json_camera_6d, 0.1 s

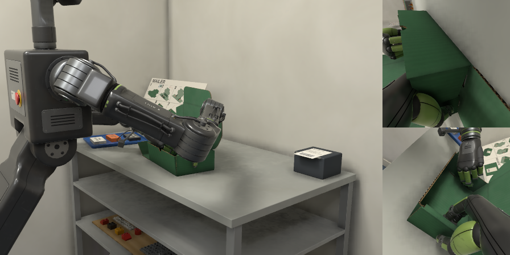R 6 121 1400, 3 98 22, -50 -17 85, 7, tips 16 34 124, 23 56 124, 6 56 123, -10 43 52, -22 42 51. L -70 93 1603, 66 48 58, -52 -26 81, 0, tips 12 -39 123, 20 -52 124, 5 -50 124, -10 -42 56, -22 -42 51. Base. Camera 442, 0 -98 -20
{"right": {"position": [0.006, 0.121, 1.400], "rotation": [-0.863, 0.134, -0.488, -0.505, -0.172, 0.846], "gripper": 0.007, "thumb": [0.016, 0.034, 0.124], "index": [0.023, 0.056, 0.124], "middle": [0.006, 0.056, 0.123], "ring": [-0.010, 0.043, 0.052], "little": [-0.022, 0.042, 0.051]}, "left": {"position": [-0.070, 0.093, 1.603], "rotation": [-0.536, 0.840, -0.080, -0.524, -0.257, 0.812], "gripper": 0.000, "thumb": [0.012, -0.039, 0.123], "index": [0.020, -0.052, 0.124], "middle": [0.005, -0.050, 0.124], "ring": [-0.010, -0.042, 0.056], "little": [-0.022, -0.042, 0.051]}, "base": [0.000, 0.000, 0.000]}

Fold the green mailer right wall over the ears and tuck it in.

{"right": {"position": [0.004, 0.142, 1.401], "rotation": [-0.867, 0.092, -0.490, -0.498, -0.117, 0.859], "gripper": 0.000, "thumb": [0.016, 0.043, 0.122], "index": [0.023, 0.055, 0.124], "middle": [0.006, 0.056, 0.124], "ring": [-0.010, 0.042, 0.056], "little": [-0.022, 0.042, 0.051]}, "left": {"position": [-0.073, 0.107, 1.607], "rotation": [-0.540, 0.838, -0.079, -0.524, -0.261, 0.810], "gripper": 0.000, "thumb": [0.019, -0.069, 0.109], "index": [0.020, -0.039, 0.118], "middle": [0.005, -0.037, 0.116], "ring": [-0.011, -0.042, 0.056], "little": [-0.021, -0.042, 0.051]}, "base": [0.000, 0.000, 0.000]}
